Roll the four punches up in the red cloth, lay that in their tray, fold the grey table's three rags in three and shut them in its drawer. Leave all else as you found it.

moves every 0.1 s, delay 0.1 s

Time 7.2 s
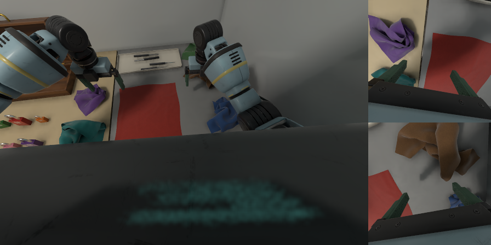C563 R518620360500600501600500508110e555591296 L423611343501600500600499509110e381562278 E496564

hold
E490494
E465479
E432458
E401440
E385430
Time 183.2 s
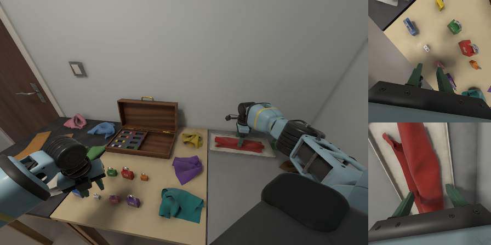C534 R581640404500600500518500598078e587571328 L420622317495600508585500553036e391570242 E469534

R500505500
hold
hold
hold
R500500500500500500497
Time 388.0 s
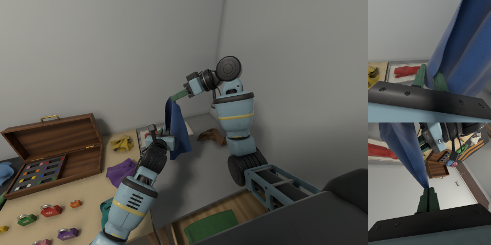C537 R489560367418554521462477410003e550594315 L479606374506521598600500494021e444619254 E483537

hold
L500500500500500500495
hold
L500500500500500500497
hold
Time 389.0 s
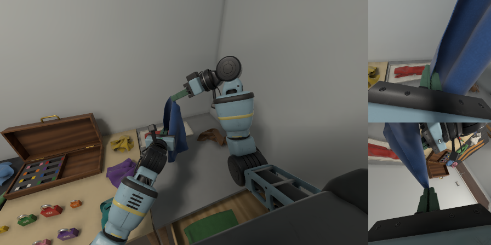C537 R489560367418554521462477410003e550594315 L479606374506521598600500494002e444619254 E483537

L500500500500500500504
hold
L499499500500500501500
R501500501501499500500 L498499500500500502500
R503501504503497500500 L495498500498501505500
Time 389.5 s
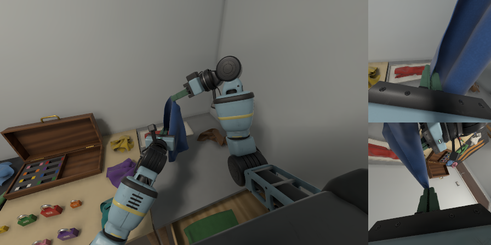C537 R489560367418554521462477410003e550594315 L478606374506521598600501494002e444619254 E483537

R505501506505495499500 L492497500497502509500
R506502507506494499500 L491495500496502511500
R506502508507493498500 L490495500496502512500
R507503508507493498500 L489494500496503513500
R506503508507493498500 L489494500496503513500
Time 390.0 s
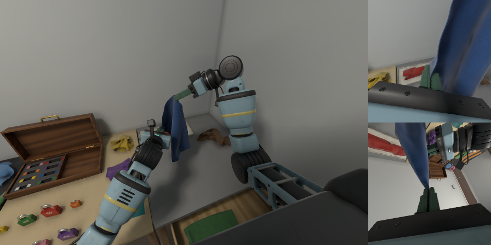C537 R492561371417554518472488405003e552593316 L474604374505528596598518490002e437616258 E483537

R506504508507493498500 L490493500496502512500
R506504507507492498500 L490492500496502512500
R505504507507492499500 L490493499496503513500
R505504508507493499500 L490493499496503513500
R504504508507493498500 L490492500495503513500
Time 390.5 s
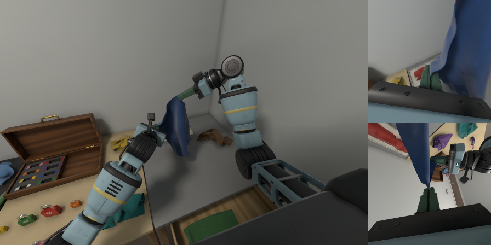C537 R495563375417554513485501401003e556591318 L468600374502535594590540483002e429611262 E483537

R504505507508493498500 L492491500495504512500
R504505508508493498500 L492491500495504512500
R504506508507493498500 L491492500495505511500
R504505508507492498500 L491491500495505511500
R503506507507492498500 L492491500495506511500
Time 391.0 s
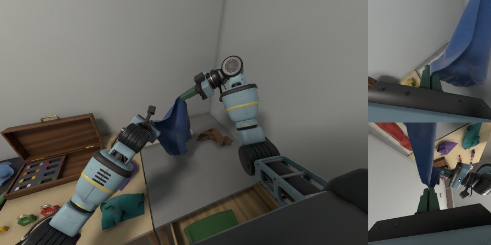C537 R497566379418556510499515401003e558588319 L463595374501544590578556472002e422605268 E483537

R503506507507493499500 L493490500494506511500
R503506507507493499500 L492490500494506510500
R502506507507493498500 L493490500494507510500
R502506507507493497500 L493490501494507510500
R502507508508493497500 L493490501494507510500
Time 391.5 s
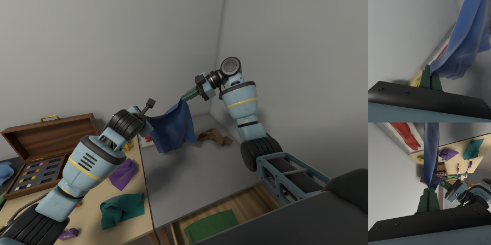C537 R499569383418558506513528405002e560585321 L460590374502553585561566457002e416596273 E483537

R502507508508494498500 L494490500494507510500
R501508507507494498500 L495489500495506510500
R500508507507494497500 L495489500495506510500
R500507507508494497500 L495489501494507510500
R500507507508493497500 L495489501494507510500
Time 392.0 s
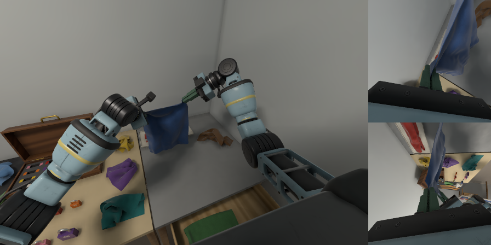C537 R499573387421561504526539412002e560582322 L457584374501562579542571444002e412587277 E483537

R500508506507494498500 L495489501495506510500
R500507505506495498500 L496490500495505509500
R500505504504496498500 L498493500496504506500
R500502502503498499500 L499496500498502503500
R501501501
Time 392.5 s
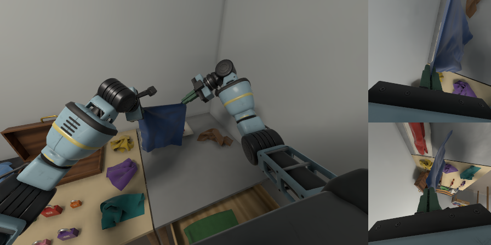C537 R499576389423563503536547420003e560580323 L455580375499568573525571434002e412578281 E483537

hold
hold
hold
L499500500500500500500
hold
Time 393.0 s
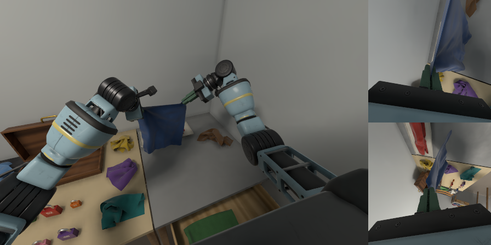C537 R499576389423563503536548420003e560580323 L455579375499569573525571434002e412577281 E483537

hold
hold
hold
hold
hold
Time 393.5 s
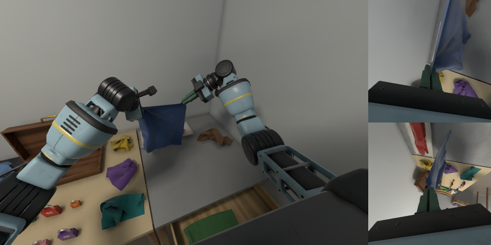C537 R499576389423563503536548420003e560580323 L455579375499569573525571434002e412577281 E483537

hold
hold
hold
hold
hold
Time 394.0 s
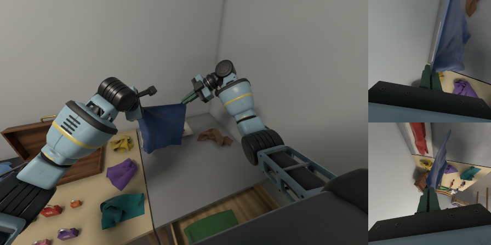C537 R499576389423563503536548420003e560580323 L455579375499569573525571434002e412577281 E483537

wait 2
R501502500500500499500 L499502499
R501505499 L500505498500499500500
R501511497501500499500 L500511497499498501500
R502516496501499500500 L500516495498498501500
R502521494501499500500 L501521493497497501500
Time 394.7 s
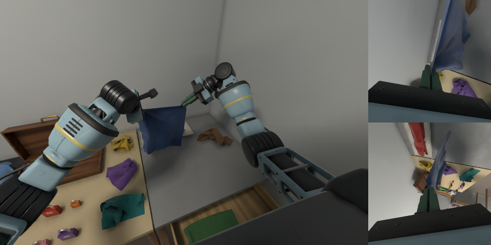C537 R499580389423564504537549421003e560581322 L455583374497570572525570433002e412578281 E483537

R502523493502499499500 L501524492497497501500
R502523492502499499500 L502524491497497501500
R503522490501498499500 L502522490497497501500
R504520487501498499500 L504520487496498501500e498507496
R505519484501499499500 L505518485496499501500
